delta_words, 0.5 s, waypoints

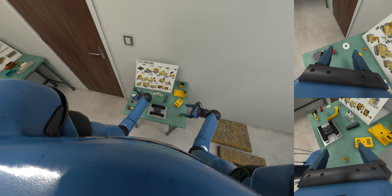R 328 795 332, -62 64 45, 59 0 81, 94. L -111 811 488, -50 71 50, 72 0 70, 62. Base. Camera 933, 0 87 49, 100 0 0

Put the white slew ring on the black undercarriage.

R up 1 near 1 L up 1 near 1 B554505524
